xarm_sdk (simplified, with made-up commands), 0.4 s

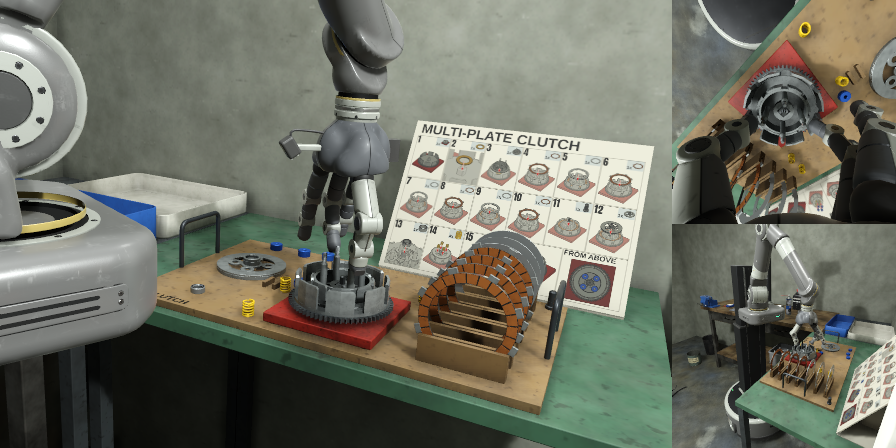R 492 37 117, 0 0 -100, 37 93 0, 70, tips 0 -48 176, 30 95 176, 0 45 179, -30 101 174. Camera -69 -545 360, 66 71 -25, 74 -66 7
arm.set_servo_cartesian([492.1, 37.2, 117.1, 179.8, -0.2, 158.1])
arm.set_gripper_position(392)
arm.move_thumb(0.0, -48.1, 176.0)
arm.move_index(30.3, 95.1, 176.3)
arm.move_middle(0.0, 45.5, 178.6)
arm.move_ring(-30.3, 101.2, 174.2)

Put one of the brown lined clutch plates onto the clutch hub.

arm.set_servo_cartesian([495.7, 11.5, 193.5, 181.4, -3.2, 142.1])
arm.set_gripper_position(774)
arm.move_thumb(0.0, -82.4, 175.9)
arm.move_index(30.3, 123.1, 158.6)
arm.move_middle(0.0, 81.5, 178.0)
arm.move_ring(-30.3, 122.9, 158.8)
